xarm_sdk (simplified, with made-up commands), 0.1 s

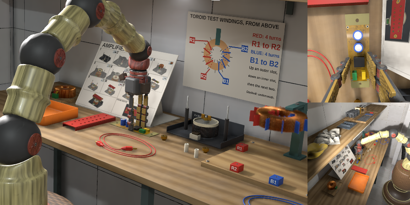R 705 188 24, 0 0 -100, 100 -2 0, 42. Base. Camera -682 -997 585, 76 60 -25, 63 -77 6
arm.set_servo_cartesian([704.8, 187.5, 23.7, 179.9, 0.2, 89.0])
arm.set_gripper_position(271)
base.move(0.0, 0.0, 0.0)

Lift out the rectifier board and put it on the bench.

arm.set_servo_cartesian([705.5, 187.6, 35.0, 180.3, 0.2, 89.0])
arm.set_gripper_position(272)
base.move(-0.1, -0.1, 0.0)
